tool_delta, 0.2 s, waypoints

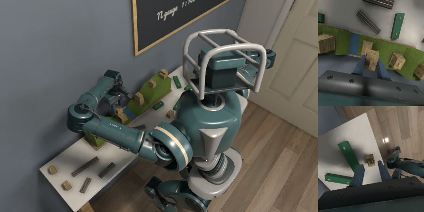R 286 975 1037, 0 100 0, 63 0 -78, 39. L -184 911 782, 0 100 0, -67 0 -74, 31. Base. Camera 1034, 3 75 66, 100 -3 0

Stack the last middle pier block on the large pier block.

R500499500500500499500 L500484526501500500469 B500500500
